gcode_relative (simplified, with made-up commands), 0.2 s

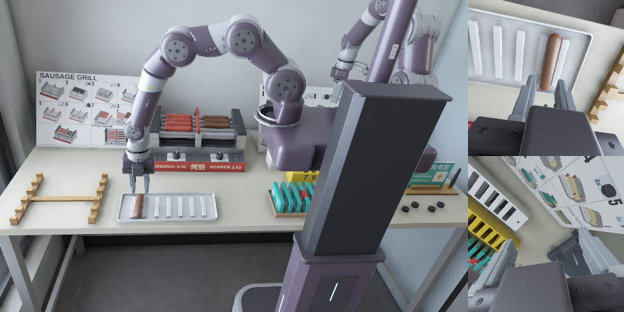R 494 -186 1101, 1 0 -100, 87 -50 1, 94. L 111 585 901, 0 0 -100, -2 100 0, 30. Base. Camera -786 457 1610, 83 -16 -53, -12 -99 10

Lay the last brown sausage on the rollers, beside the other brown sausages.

T2 G91 G1 X-6.8 Y2.3 Z-25.7
